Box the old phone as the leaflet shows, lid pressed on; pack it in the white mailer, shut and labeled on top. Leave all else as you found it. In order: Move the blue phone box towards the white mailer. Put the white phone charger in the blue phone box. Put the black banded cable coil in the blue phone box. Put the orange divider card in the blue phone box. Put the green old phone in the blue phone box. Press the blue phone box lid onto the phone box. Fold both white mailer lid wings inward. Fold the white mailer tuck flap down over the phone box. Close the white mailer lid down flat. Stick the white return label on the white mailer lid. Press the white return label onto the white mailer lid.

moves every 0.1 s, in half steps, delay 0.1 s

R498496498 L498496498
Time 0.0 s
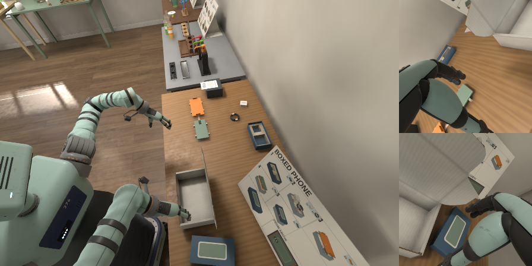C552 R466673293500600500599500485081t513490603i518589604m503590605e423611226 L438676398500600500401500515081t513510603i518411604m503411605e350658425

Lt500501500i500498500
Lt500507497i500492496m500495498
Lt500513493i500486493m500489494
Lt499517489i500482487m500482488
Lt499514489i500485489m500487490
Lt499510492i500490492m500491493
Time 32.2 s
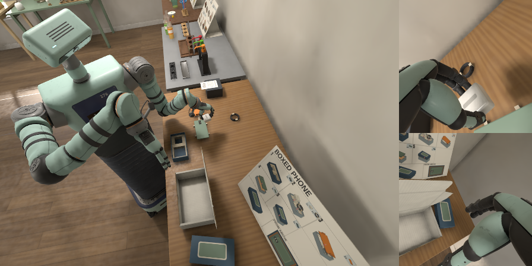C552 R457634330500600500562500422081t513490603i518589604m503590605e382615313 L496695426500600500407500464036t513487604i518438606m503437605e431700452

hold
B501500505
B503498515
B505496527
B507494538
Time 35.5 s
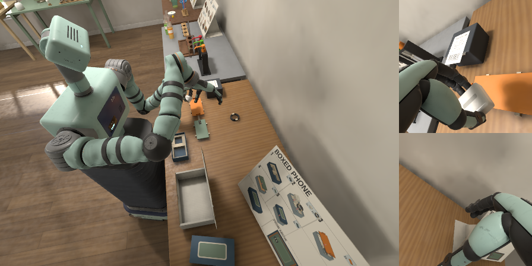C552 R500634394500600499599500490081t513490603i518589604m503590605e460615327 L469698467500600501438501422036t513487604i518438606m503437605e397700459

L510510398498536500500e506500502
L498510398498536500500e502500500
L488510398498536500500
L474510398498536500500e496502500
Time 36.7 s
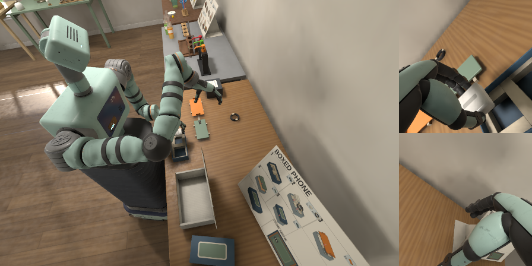C552 R500634393500600500599500490081t513490603i518589604m503590605e459615327 L453706408500600501402500482036t513487604i518438606m503437605e395700457

Le500502500
hold
hold
hold
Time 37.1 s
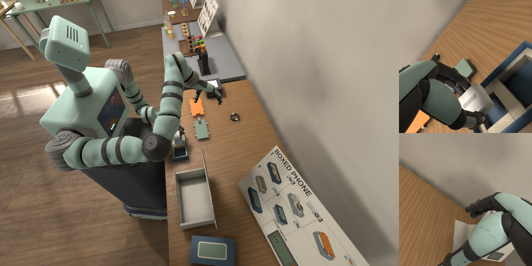C552 R500634393500600500599500490081t513490603i518589604m503590605e460615327 L452706407500600500401500484036t513487604i518438606m503437605e395701457

hold
hold
L498498500
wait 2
L498508498508502496500
L498518498516502492500
L498522498518502492500
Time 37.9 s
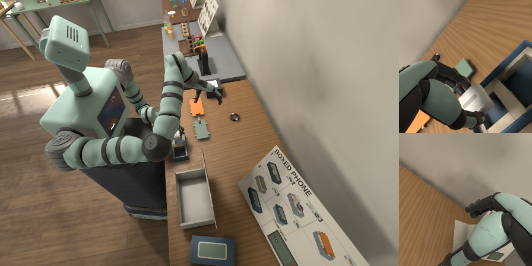C552 R500634393500600500599500490081t513490603i518589604m503590605e460615327 L452708407503600506401504485036t513487604i518438606m503437605e396700459

L498522498518502492500t502489499i499508498
L498520498516502490500
L498518498514502492500
L498514498508500496500
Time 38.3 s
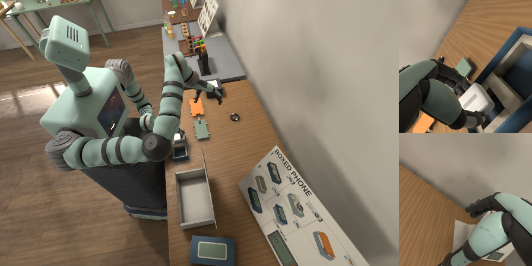C552 R500634393500600500599500490081t513490603i518589604m503590605e460615327 L452714407510598518402513488036t514487605i517438605m503438605e399700461

L498510500
L498508500t500488498
L498506498e510498506
L496502494
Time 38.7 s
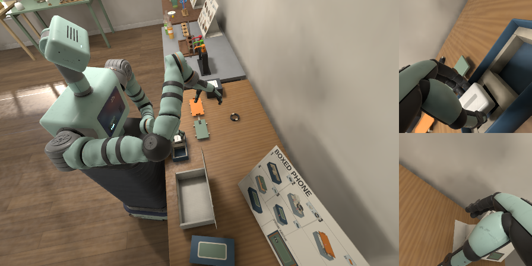C552 R500634393500600500599500490081t513490603i518589604m503590605e460615327 L452716407511598519402513487036t514487605i517438605m503438605e399700462

L492500492
L494500494494500506500
L500500500486500512500
L504502506484500512500t499488498m501504499
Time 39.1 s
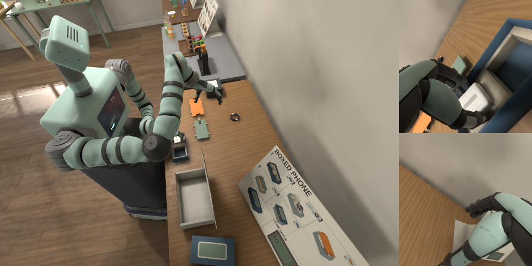C552 R500634393500600500599500490081t513490603i518589604m503590605e460615327 L452717406508598516401510487036t514487605i517438605m503438605e399700462

L504504508486500510500
L502500504490500506500
hold
hold
